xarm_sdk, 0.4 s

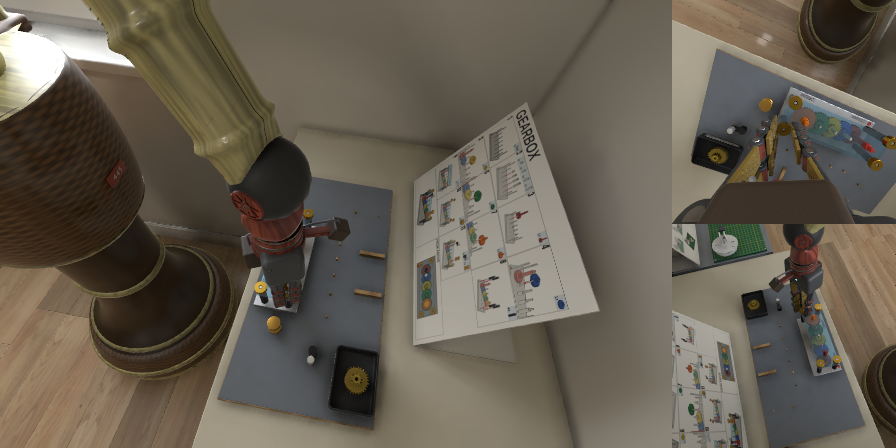R 590 -208 96, -1 0 -100, -35 94 1, 20. Base. Camera 661 -419 606, 0 57 -82, 99 8 6
arm.set_servo_cartesian([589.6, -208.0, 95.6, 179.6, -0.5, -159.5])
arm.set_gripper_position(131)
base.move(0.0, 0.0, 0.0)

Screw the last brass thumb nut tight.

arm.set_servo_cartesian([590.9, -208.3, 96.2, 179.9, -0.3, -139.6])
arm.set_gripper_position(228)
base.move(-0.1, -0.1, 0.0)
